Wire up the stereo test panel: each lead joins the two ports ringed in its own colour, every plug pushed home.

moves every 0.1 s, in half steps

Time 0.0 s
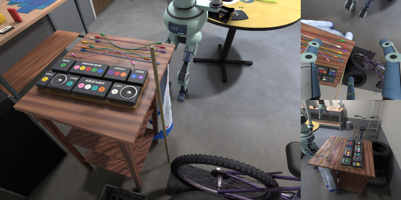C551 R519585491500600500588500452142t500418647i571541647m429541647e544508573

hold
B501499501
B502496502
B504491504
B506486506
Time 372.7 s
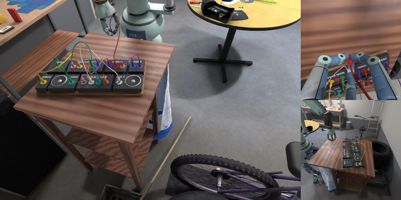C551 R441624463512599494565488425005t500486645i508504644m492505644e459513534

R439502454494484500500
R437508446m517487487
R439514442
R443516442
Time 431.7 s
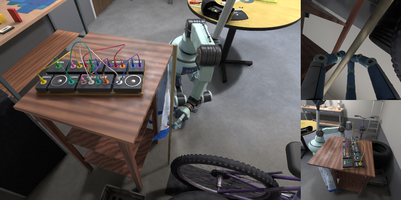C551 R520731387436499423577500436009t500477646i503505645m493505643e565644434

hold
hold
R500500500
hold
R500502500
Rt500521490i484483485
R500500500
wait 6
R498500500
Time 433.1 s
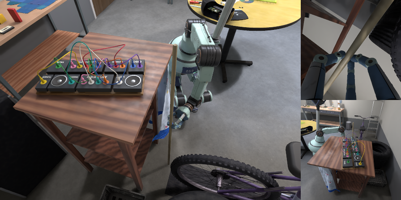C551 R520731387436499423577500436009t500477646i503505645m493505643e565644434

R496500500
R492500500500500498500
R486500497500500496500
R482500497500498496500
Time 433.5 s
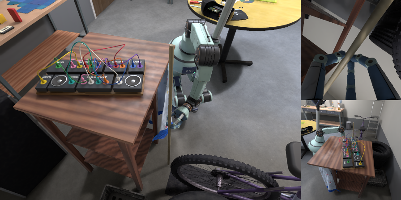C551 R517731387436501423577499436009t500477646i503505645m493505643e564643434

R478500497502500496500
R478500497502500496500
R478500495500500496500
R478500497500500496500
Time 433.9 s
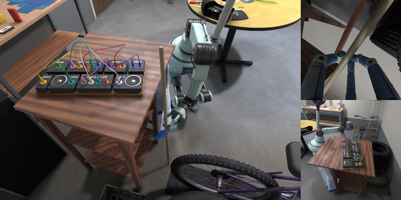C551 R512731386436503423577497436009t500477646i503505645m493505643e560642435

R482500497500500496500
R486502497500500496500
R488502497
R492502498502500498500
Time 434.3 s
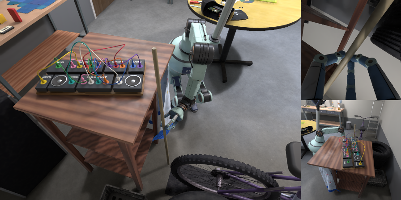C551 R509731385436505423577495436009t500477646i503505645m492505643e557641435

R496502498
R498500500
Ri485483486
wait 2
R498502500t499517492i490485490m512493492
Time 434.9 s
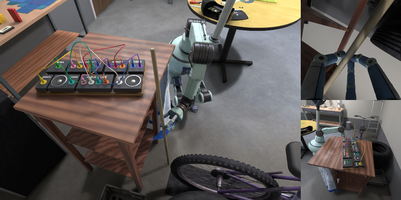C551 R509731385436506423577495436009t500477646i503505645m492505643e556640435

Rt499514494i493487493m508495495
R496502498500500498500t499512495i496488495m506496497
R496500498t499511496i497489496m505497498
Rt499510496i498490497m504498498
